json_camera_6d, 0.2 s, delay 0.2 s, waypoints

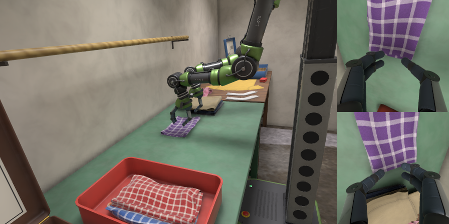R 151 -22 1342, -19 87 44, -90 -34 28, 36, tips 0 -27 145, 12 26 147, -12 26 147. L 61 55 1150, -19 88 44, 90 34 -29, 36, tips 0 27 145, 12 -26 147, -12 -26 147. Base. Camera 521, -10 -94 -33
{"right": {"position": [0.151, -0.022, 1.342], "rotation": [-0.399, 0.345, -0.850, -0.897, -0.341, 0.282], "gripper": 0.036, "thumb": [0.000, -0.027, 0.145], "index": [0.012, 0.026, 0.147], "middle": [-0.012, 0.026, 0.147]}, "left": {"position": [0.061, 0.055, 1.150], "rotation": [0.402, -0.342, 0.850, 0.896, 0.338, -0.288], "gripper": 0.036, "thumb": [0.000, 0.027, 0.145], "index": [0.012, -0.026, 0.147], "middle": [-0.012, -0.026, 0.147]}, "base": [0.000, 0.000, 0.000]}

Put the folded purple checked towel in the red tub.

{"right": {"position": [0.181, -0.008, 1.336], "rotation": [-0.391, 0.342, -0.855, -0.912, -0.266, 0.311], "gripper": 0.037, "thumb": [0.000, -0.027, 0.146], "index": [0.012, 0.027, 0.146], "middle": [-0.012, 0.026, 0.147]}, "left": {"position": [0.092, 0.070, 1.142], "rotation": [0.392, -0.341, 0.854, 0.912, 0.264, -0.313], "gripper": 0.037, "thumb": [0.000, 0.027, 0.146], "index": [0.012, -0.027, 0.147], "middle": [-0.012, -0.026, 0.146]}, "base": [0.000, 0.000, 0.000]}
